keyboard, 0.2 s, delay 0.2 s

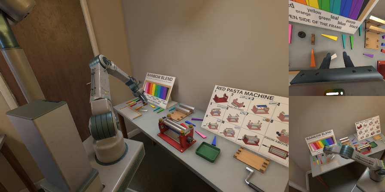R -60 486 1080, 47 88 5, 68 -32 -66, 39. Base. Camera 1371, -5 38 92, 99 13 0

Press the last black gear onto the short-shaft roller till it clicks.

> a7 f18 w50 i9 e2 l2
